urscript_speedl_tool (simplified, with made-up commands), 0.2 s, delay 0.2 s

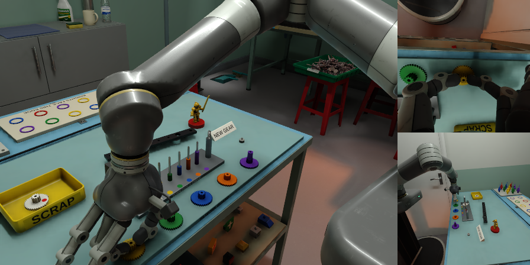R -113 470 406, -6 100 -6, -67 -9 -74, 11, tips 0 -19 158, 30 124 157, 0 16 160, -30 125 157. Base. Camera 493, 1 49 87, 100 -3 0

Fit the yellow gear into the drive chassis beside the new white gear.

speedl(in_tool([0.000, 0.003, -0.034, 0.00, 0.00, 0.00]), a=5)
rq_move(255)
set_thumb([0.000, 0.013, -0.007])
set_index([0.000, -0.019, 0.014])
set_middle([0.000, -0.016, -0.006])
set_ring([0.000, -0.025, 0.017])
set_base([0.000, 0.000, 0.00])
